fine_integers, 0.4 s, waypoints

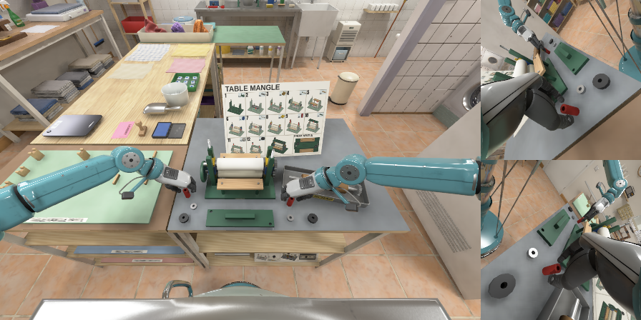R 403 -177 45, 17 0 -99, 1 100 0, 19, tips 15 23 124, 15 71 126, 7 43 74. L 437 194 44, 17 1 -99, 0 100 1, 20, tips 15 -22 124, 15 -71 126, 7 -44 75. Base. Head 0 50. Camera 116 0 594, 64 0 -77, 0 -100 0
40305,-17685,4455,154,29703,5,1929,1486,2288,12449,1532,7086,12559,654,4348,7439,43696,19350,4355,-13,29695,77,2035,1490,-2222,12431,1537,-7143,12569,667,-4371,7454,0,0,0,-13,8737

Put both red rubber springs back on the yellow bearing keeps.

40257,-17695,4451,145,29702,-1,927,1486,2988,12449,1532,6486,12559,651,4344,7445,43678,19343,4382,-19,29709,49,1221,1490,-2722,12431,1537,-6543,12569,665,-4368,7460,1,1,0,-26,8736
